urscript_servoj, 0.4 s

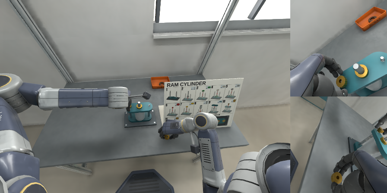R joints -40 -9 48 121 44 -100 -64, 315 -143 52, 0 0 -100, 33 94 0, 20, tips 15 29 124, 24 64 125, 6 64 125, -10 43 56, -22 42 51. L joints 26 90 -101 110 49 -80 95, 464 53 156, 0 -1 -100, -100 -5 0, 34, tips 15 -22 125, 23 -71 125, 6 -72 125, -10 -40 66, -21 -39 59. Torso joints 592. Base. Head -5 50. Camera 109 -6 648, 64 -6 -77, -9 -100 0
servoj([-0.6963, -0.1585, 0.8320, 2.1066, 0.7605, -1.7538, -1.1114]) # right
rq_move(201) # right
set_thumb([0.015, 0.029, 0.124]) # right
set_index([0.024, 0.064, 0.125]) # right
set_middle([0.006, 0.064, 0.125]) # right
set_ring([-0.010, 0.043, 0.056]) # right
set_little([-0.022, 0.042, 0.051]) # right
servoj([0.4538, 1.5756, -1.7653, 1.9279, 0.8506, -1.3939, 1.6536]) # left
rq_move(164) # left
set_thumb([0.015, -0.022, 0.125]) # left
set_index([0.023, -0.071, 0.125]) # left
set_middle([0.006, -0.072, 0.125]) # left
set_ring([-0.010, -0.040, 0.066]) # left
set_little([-0.021, -0.039, 0.059]) # left
set_torso([0.592])
set_base([0.000, 0.000, 0.0000])
set_head([-0.0857, 0.8716])

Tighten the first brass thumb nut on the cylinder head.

servoj([-0.6930, -0.1619, 0.8279, 2.1061, 0.7624, -1.7505, -1.1123]) # right
rq_move(241) # right
set_thumb([0.015, 0.045, 0.119]) # right
set_index([0.023, 0.056, 0.123]) # right
set_middle([0.006, 0.056, 0.123]) # right
set_ring([-0.010, 0.043, 0.055]) # right
set_little([-0.021, 0.042, 0.051]) # right
servoj([0.1024, 1.6230, -1.8034, 1.5891, 1.2058, -1.8369, 2.4342]) # left
rq_move(170) # left
set_thumb([0.016, -0.025, 0.125]) # left
set_middle([0.006, -0.071, 0.125]) # left
set_ring([-0.010, -0.041, 0.066]) # left
set_base([0.000, 0.000, 0.0001])
